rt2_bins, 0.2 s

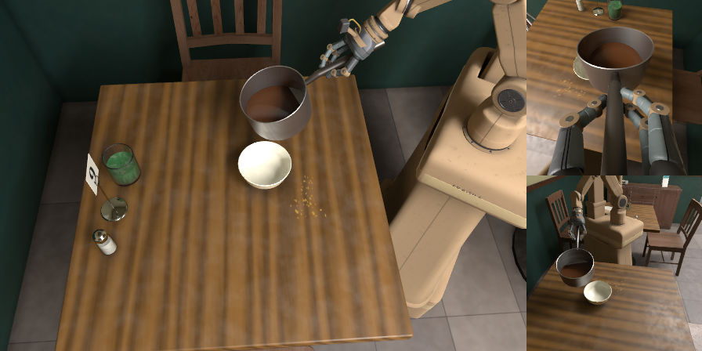R 113 -394 255, 51 -49 -70, -68 -73 2, 9, tips 0 -13 122, 10 14 123, -10 5 123. Camera 857 -145 1032, -45 -26 -86, -50 86 0

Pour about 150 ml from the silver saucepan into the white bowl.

0 140 139 135 139 139 130 255 128 128 128 128 128 128 128 128 128
